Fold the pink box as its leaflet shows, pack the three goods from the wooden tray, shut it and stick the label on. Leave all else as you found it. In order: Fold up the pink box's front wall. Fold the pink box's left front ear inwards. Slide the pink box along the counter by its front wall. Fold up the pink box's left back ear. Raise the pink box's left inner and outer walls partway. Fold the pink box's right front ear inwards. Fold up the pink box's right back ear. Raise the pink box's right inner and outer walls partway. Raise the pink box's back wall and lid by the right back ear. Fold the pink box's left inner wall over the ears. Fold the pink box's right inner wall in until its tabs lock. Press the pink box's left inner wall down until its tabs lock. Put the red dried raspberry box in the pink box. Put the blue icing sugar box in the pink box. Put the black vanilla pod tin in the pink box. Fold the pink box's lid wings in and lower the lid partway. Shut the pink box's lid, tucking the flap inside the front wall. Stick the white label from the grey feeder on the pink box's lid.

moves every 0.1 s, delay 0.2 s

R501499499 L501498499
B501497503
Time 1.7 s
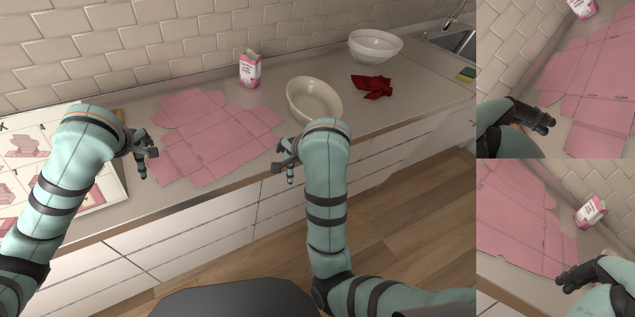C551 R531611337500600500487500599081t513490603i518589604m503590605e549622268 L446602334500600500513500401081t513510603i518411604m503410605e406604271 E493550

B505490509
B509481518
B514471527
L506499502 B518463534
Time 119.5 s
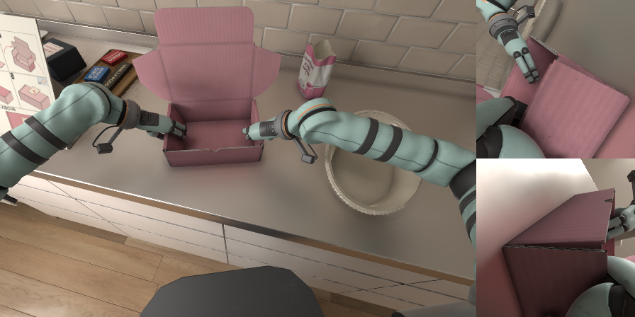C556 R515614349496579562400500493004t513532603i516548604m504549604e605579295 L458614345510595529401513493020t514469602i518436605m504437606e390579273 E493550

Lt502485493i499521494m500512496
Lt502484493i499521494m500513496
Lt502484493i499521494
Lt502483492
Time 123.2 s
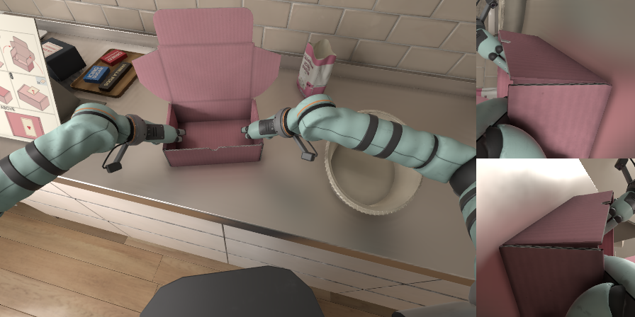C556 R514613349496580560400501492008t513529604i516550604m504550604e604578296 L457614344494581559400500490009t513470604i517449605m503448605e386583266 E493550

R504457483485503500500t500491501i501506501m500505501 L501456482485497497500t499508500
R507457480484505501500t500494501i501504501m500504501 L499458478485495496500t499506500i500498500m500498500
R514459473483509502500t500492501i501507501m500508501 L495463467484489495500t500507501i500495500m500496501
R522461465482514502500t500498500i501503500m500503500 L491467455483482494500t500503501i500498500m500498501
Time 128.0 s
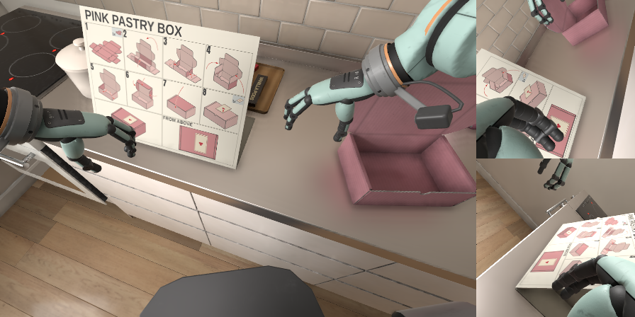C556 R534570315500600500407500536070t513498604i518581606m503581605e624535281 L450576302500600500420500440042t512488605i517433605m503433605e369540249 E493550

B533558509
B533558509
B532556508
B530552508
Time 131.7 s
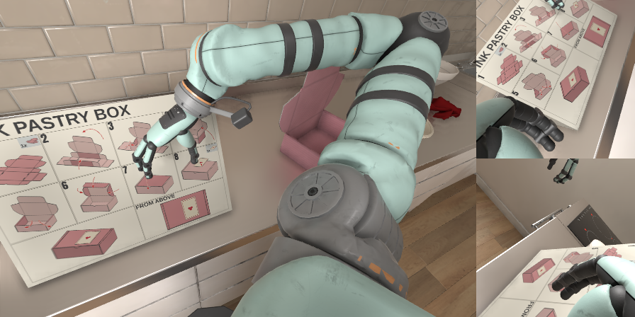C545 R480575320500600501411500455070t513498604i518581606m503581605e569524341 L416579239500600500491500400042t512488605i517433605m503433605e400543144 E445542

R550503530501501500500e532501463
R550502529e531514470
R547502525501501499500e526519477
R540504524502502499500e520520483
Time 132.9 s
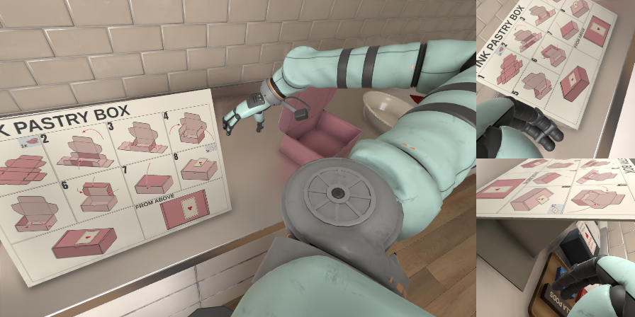C545 R510590369497597525401501483070t513498604i518581606m503581605e590523321 L415579239500600500491500400042t512488605i517433605m503433605e400544144 E445542

R452504532502502501500
R452504531503502501500
R452505530
R451506528502501501500
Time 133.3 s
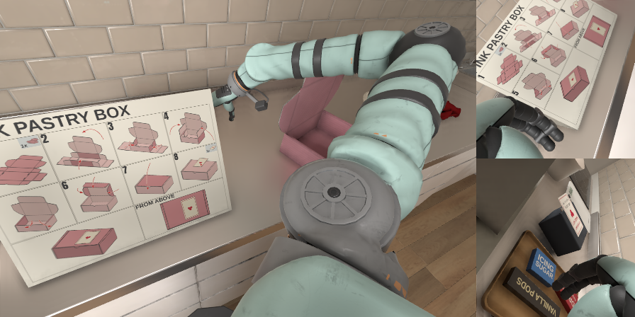C545 R491593384497596528401501487070t513498604i518581606m503581605e575526338 L415579239500600500491500400042t512488605i517433605m503433605e400544144 E445542

R450508524
R449511521502501501500
R447513518
R446515514
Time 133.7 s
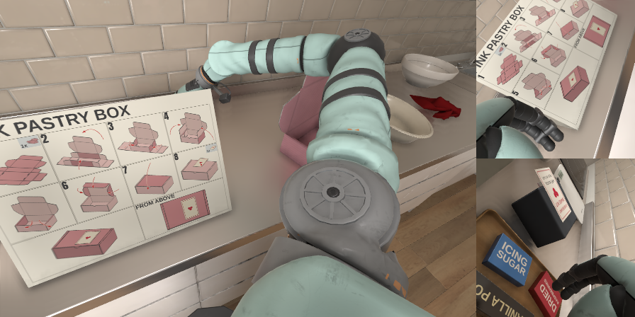C545 R469597396497595530401500488070t513498604i518581606m503581605e556533351 L416579239500600500491500400042t512488605i517433605m503433605e400543144 E445542

R446516513e443521507
R450515512
R469508506
R490502500
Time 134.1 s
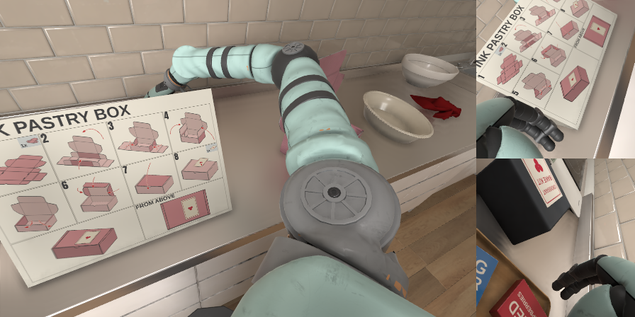C545 R446605403497595530401500489070t513498604i518581606m503581605e532542356 L416579239500600500491500400042t512488605i517433605m503433605e400543144 E445542

R499498498
hold
hold
hold
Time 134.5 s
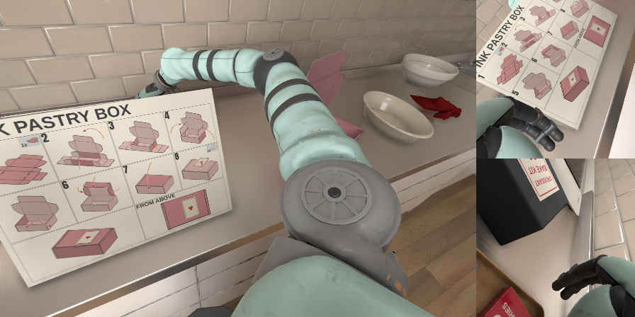C545 R441606405497595531401500489070t513498604i518581606m503581605e524546356 L416579239500600500491500400042t512488605i517433605m503433605e401543144 E445542

R499499500
R498499500
hold
hold
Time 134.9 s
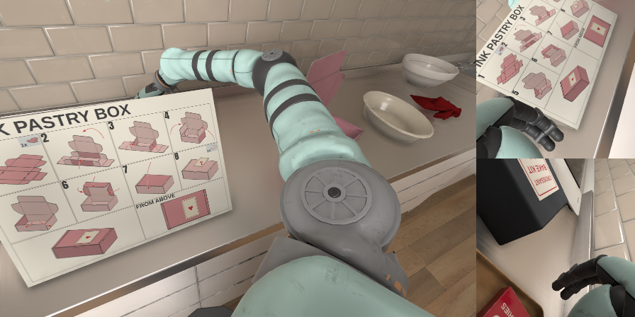C545 R441606405497595531401500489070t513498604i518581606m503581605e524546356 L416579239500600500491500400042t512488605i517433605m503433605e401543144 E445542

hold
hold
R500498499e501513500
Re503522500
Re502522500
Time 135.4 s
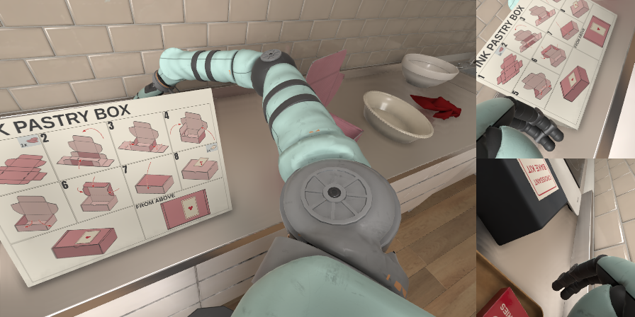C545 R440606405496595531401500489070t513498604i518581606m503581605e523546356 L416579239500600500491500400042t512488605i517433605m503433605e401543144 E445542

R501499499e500522499
Re499523498
Re498524497
Re496525496
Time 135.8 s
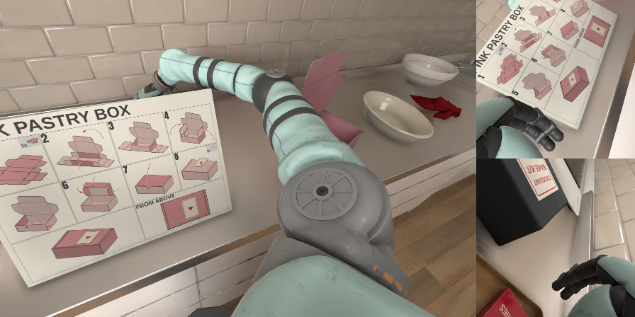C545 R440607405496595531401500489070t513498604i518581606m503581605e524556356 L416579239500600500491500400042t512488605i517433605m503433605e401543144 E445542

Re493524496
Re491524494
Re489525493
Re489521493
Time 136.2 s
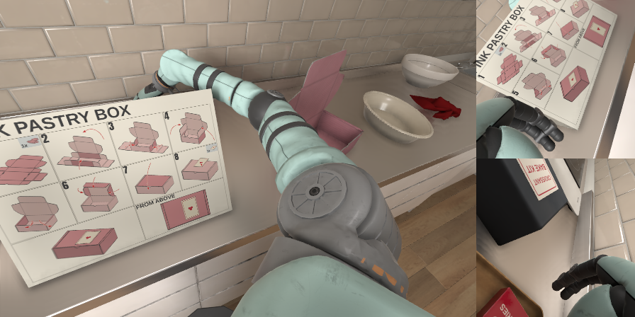C545 R440607405497595531401500489070t513498604i518581606m503581605e524566354 L416579239500600500491500400042t512488605i517433605m503433605e401543144 E445542

hold
hold
hold
R503508506500499500500t500503500i500498500m500497500
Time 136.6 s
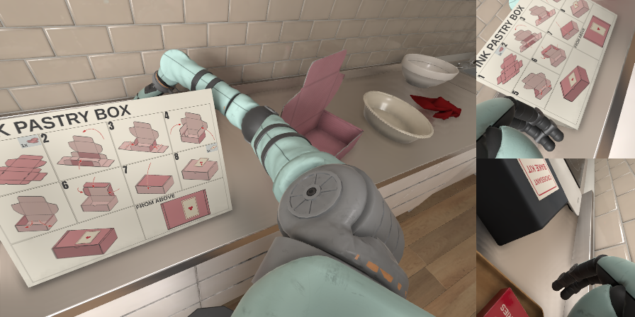C545 R440607405497595531401500489070t513498604i518581606m503581605e521574352 L416579239500600500491500400042t512488605i517433605m503433605e401543144 E445542

R504519511500498500500t500504500i500496500m500495500
R503522508t500504500m500496500
R502521503t500504500i500499500m500499500
R501515500t500508500i500496500m500498500
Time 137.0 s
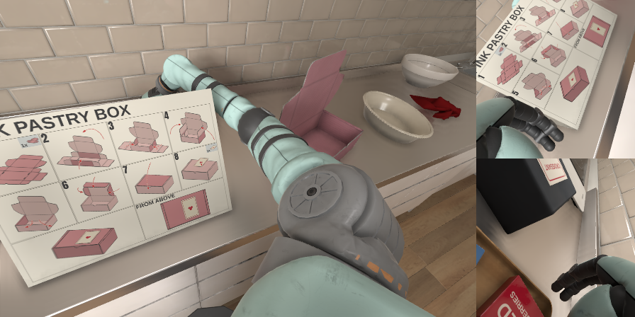C545 R441613408496595530401500487064t513501604i518578606m503577605e519575351 L416579239500600500491500400042t512488605i517433605m503433605e401543144 E445542

R501509499t500501500i500499500m500499500
R501503499t500498500
hold
hold
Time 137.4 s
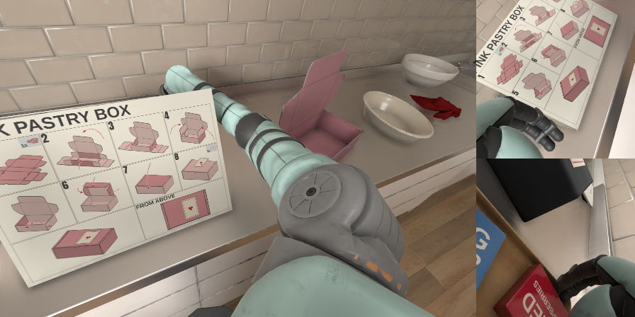C545 R441619409496595531401500487057t513506604i518575606m503576605e518578350 L416579239500600500491500400042t512488605i517433605m503433605e401543144 E445542

Rt500503500i500498500m500497500
Rt500505500i500496500m500495500
Rm500495500
Rt500505500i500496500m500495500
Rt500499500i500496500m500500499
Rt500501500i500501500
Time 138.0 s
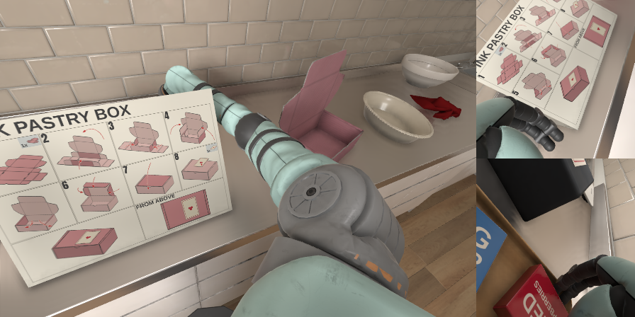C545 R441619409496595531401500487054t513506604i518573606m504572605e517578350 L416579239500600500491500400042t512488605i517433605m503433605e401543144 E445542

Rt500506500i500499500m500499500
Rt500511500i500496500m500497500
Rt500512500i500493500m500495500
hold
Ri500492499m500494499
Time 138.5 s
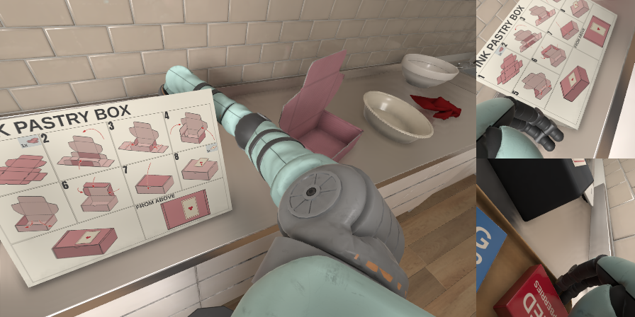C545 R441619409496595531401500487052t513508605i518572606m503572605e517578350 L416579239500600500491500400042t512488605i517433605m503433605e401543144 E445542

hold
Rt501511499i500493500
Ri500494500m500496500
hold
hold
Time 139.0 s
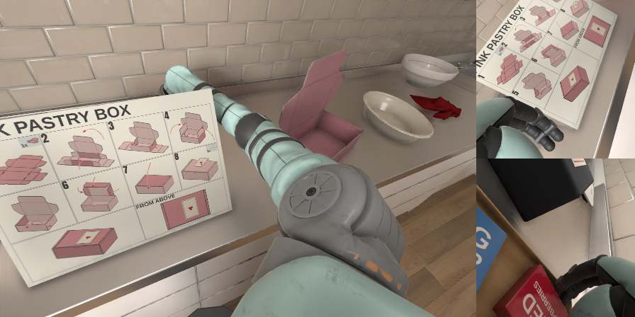C545 R441619409496595531401500487051t513507605i518571605m503571605e517578350 L416579239500600500491500400042t512488605i517433605m503433605e401543144 E445542

R502497498
hold
R501498499
hold
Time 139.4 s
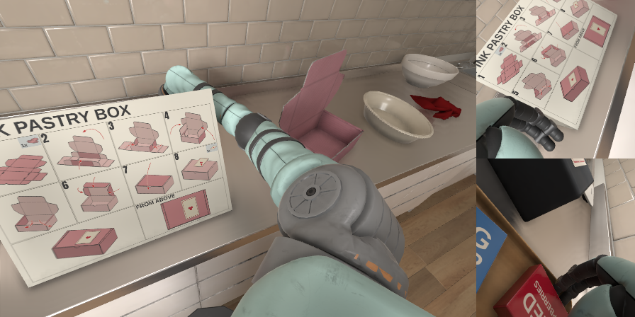C545 R441619409496595531401500487051t513508605i518571605m503571605e518578350 L416579239500600500491500400042t512488605i517433605m503433605e401543144 E445542

hold
R503478497
R506458495
R513455493
R521460492
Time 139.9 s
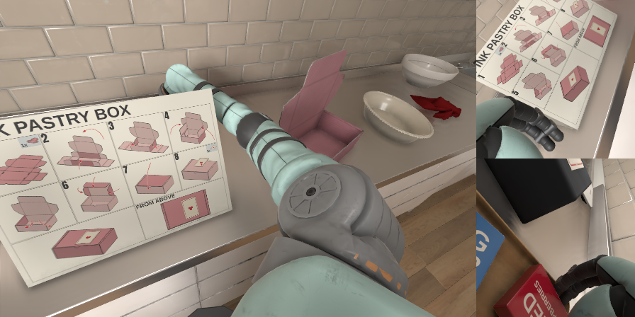C545 R442615408496595531401500487051t513508605i518571605m503571605e519577350 L416579239500600500491500400042t512488605i517433605m503433605e401543144 E445542

R534468491
R546476490
R552482487
R554485483
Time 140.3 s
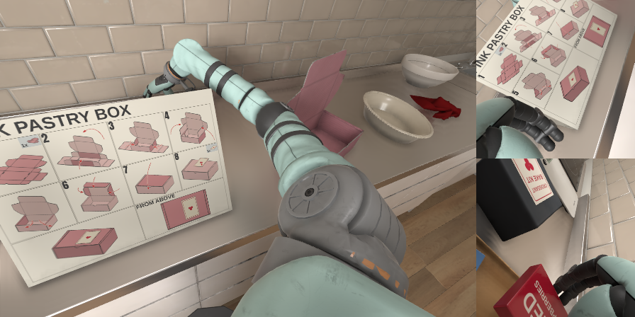C545 R451599405496595531401500487051t513508605i518571605m503571605e532572354 L416579239500600500491500400042t512488605i517433605m503433605e401543144 E445542

R552488477499501500500e557488488
R549491471e554488484
R545494464499502499500e553488479
R543496460e550492475
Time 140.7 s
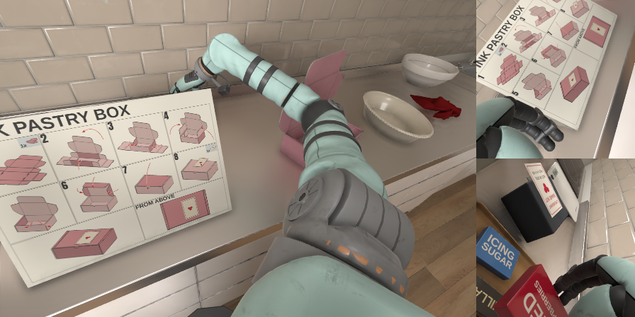C545 R473592398496595531401500488051t513508605i518571605m503571605e557567351 L416579239500600500491500400042t512488605i517433605m503433605e400543144 E445542

R542497458499502500500e546502471
R542498457499502500500e542512467
R543497458499502499500e539514464
R544497459499503499500e535515461
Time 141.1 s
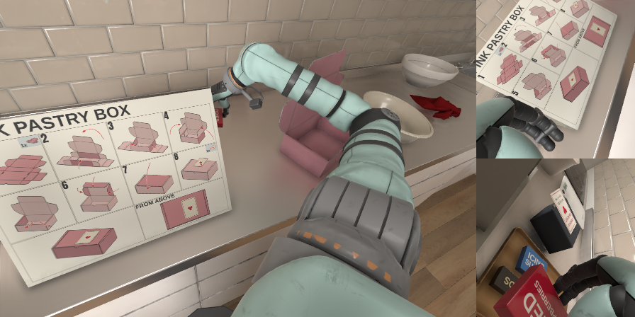C545 R492590381497595531400500491051t513508605i518571605m503571605e580565340 L416579239500600500491500400042t512488605i517433605m503433605e400543144 E445542

R545498463499504499500
R546498469500506500500
R549498480500509500500
R552499491499511499500
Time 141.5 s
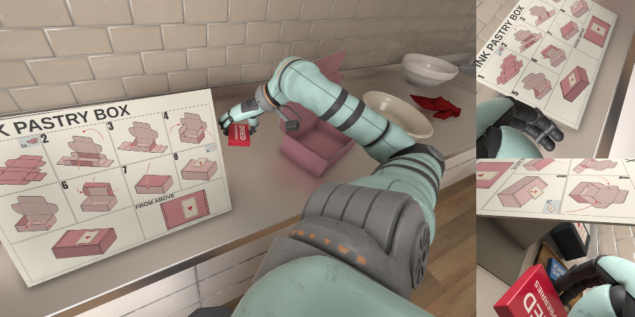C545 R511590364498595531400500495051t513508605i518571605m503571605e595572322 L415579239500600500491500400042t512488605i517433605m503433605e400543144 E445542

R555500501499514499500
R557500508499516500500e512508460
R559500511500517500500e507506466
R559500513500518499500e506503471
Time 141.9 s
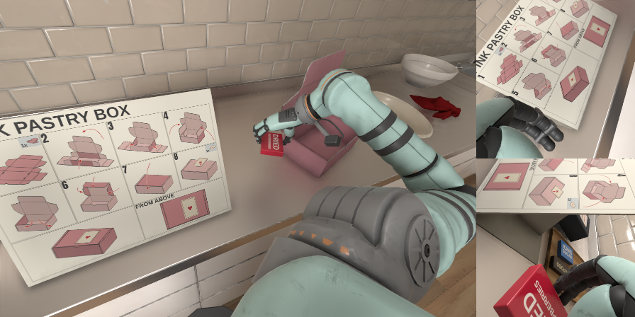C545 R533590360503595531401500511051t513508605i518571605m503571605e605576302 L415579239500600500491500400042t512488605i517433605m503433605e400544145 E445542

R556501517500518499500e503501481
R553502523500517499500e501501491
R548503530500517499500e499501503
R544504538500517500500e497501514
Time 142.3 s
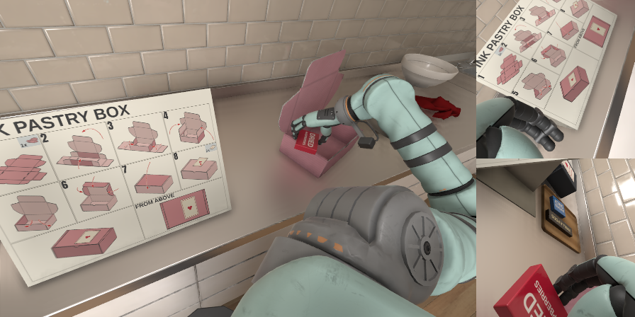C545 R558591366511595529407499536051t513508605i518571605m503571605e608579290 L415579239500600500491500400042t512488605i517433605m503433605e400544145 E445542

R541505543501516500500e495501521
R539505545501516499500e493500526
R539505545501517499500e492498529
R536505541501516499500e491497529
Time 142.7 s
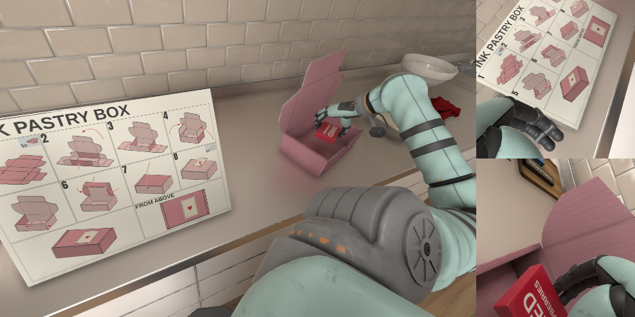C545 R578593382517595525418499557051t513508605i518571605m503571605e607579295 L415579239500600500491500400042t512488605i517433605m503433605e400544145 E445542

R522503525501510499500
R509499508
hold
hold
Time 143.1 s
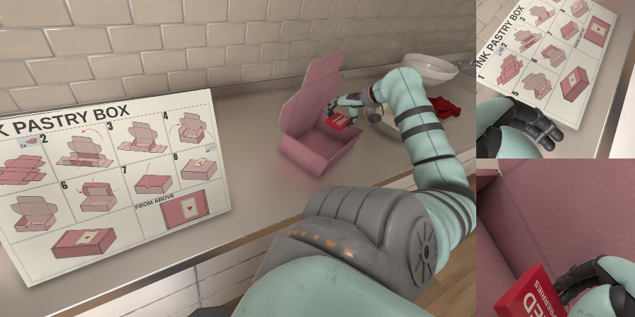C545 R591596398522595521431500572051t513508605i518571605m503571605e603578305 L415579239500600500491500400042t512488605i517433605m503433605e400544144 E445542

R499514500
R497530502
R497535502
R497533501
